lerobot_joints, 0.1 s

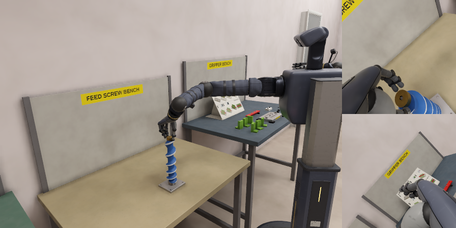R joints 39 25 -3 136 -114 70 -88, 438 -66 594, 0 100 -6, 100 1 5, 96, tips 15 -12 123, 21 106 124, 4 106 125, -13 107 122, -28 104 102. L joints 77 83 106 77 -55 -101 -111, -114 743 293, 1 -1 -100, -68 -74 0, 40, tips 15 -19 124, 24 -75 126, 6 -74 125, -10 -40 62, -22 -40 56. Torso joints 776. Camera -1236 564 731, 95 14 -27, 13 -99 -4
{"right_j1.pos": 39.2, "right_j2.pos": 24.8, "right_j3.pos": -3.4, "right_j4.pos": 136.3, "right_j5.pos": -113.6, "right_j6.pos": 70.3, "right_j7.pos": -88.2, "right_grip.pos": 100, "right_thumb_x.pos": 14.9, "right_thumb_y.pos": -12.0, "right_thumb_z.pos": 123.1, "right_index_x.pos": 21.1, "right_index_y.pos": 105.6, "right_index_z.pos": 124.2, "right_middle_x.pos": 3.9, "right_middle_y.pos": 106.3, "right_middle_z.pos": 125.3, "right_ring_x.pos": -12.5, "right_ring_y.pos": 106.7, "right_ring_z.pos": 121.6, "right_little_x.pos": -28.1, "right_little_y.pos": 104.4, "right_little_z.pos": 102.2, "left_j1.pos": 77.2, "left_j2.pos": 83.2, "left_j3.pos": 106.0, "left_j4.pos": 77.1, "left_j5.pos": -55.1, "left_j6.pos": -101.1, "left_j7.pos": -110.5, "left_grip.pos": 42, "left_thumb_x.pos": 15.4, "left_thumb_y.pos": -19.3, "left_thumb_z.pos": 124.1, "left_index_x.pos": 24.2, "left_index_y.pos": -74.7, "left_index_z.pos": 125.6, "left_middle_x.pos": 6.3, "left_middle_y.pos": -74.0, "left_middle_z.pos": 125.4, "left_ring_x.pos": -10.2, "left_ring_y.pos": -40.1, "left_ring_z.pos": 62.2, "left_little_x.pos": -21.9, "left_little_y.pos": -39.9, "left_little_z.pos": 55.5, "t1.pos": 776.5}

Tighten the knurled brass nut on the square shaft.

{"right_j1.pos": 39.3, "right_j2.pos": 24.8, "right_j3.pos": -3.3, "right_j4.pos": 136.1, "right_j5.pos": -113.4, "right_j6.pos": 70.3, "right_j7.pos": -88.3, "right_grip.pos": 100, "right_thumb_x.pos": 14.9, "right_thumb_y.pos": -12.0, "right_thumb_z.pos": 123.1, "right_index_x.pos": 21.1, "right_index_y.pos": 105.6, "right_index_z.pos": 124.3, "right_middle_x.pos": 3.9, "right_middle_y.pos": 106.3, "right_middle_z.pos": 125.3, "right_ring_x.pos": -12.6, "right_ring_y.pos": 106.7, "right_ring_z.pos": 121.6, "right_little_x.pos": -28.2, "right_little_y.pos": 104.3, "right_little_z.pos": 102.2, "left_j1.pos": 74.4, "left_j2.pos": 74.5, "left_j3.pos": 105.8, "left_j4.pos": 90.0, "left_j5.pos": -48.9, "left_j6.pos": -90.7, "left_j7.pos": -91.6, "left_grip.pos": 42, "left_thumb_x.pos": 15.8, "left_thumb_y.pos": -19.4, "left_thumb_z.pos": 124.1, "left_index_x.pos": 24.2, "left_index_y.pos": -74.9, "left_index_z.pos": 125.6, "left_middle_x.pos": 6.3, "left_middle_y.pos": -74.0, "left_middle_z.pos": 125.3, "left_ring_x.pos": -10.2, "left_ring_y.pos": -40.4, "left_ring_z.pos": 64.4, "left_little_x.pos": -21.6, "left_little_y.pos": -39.7, "left_little_z.pos": 57.0, "t1.pos": 776.0}
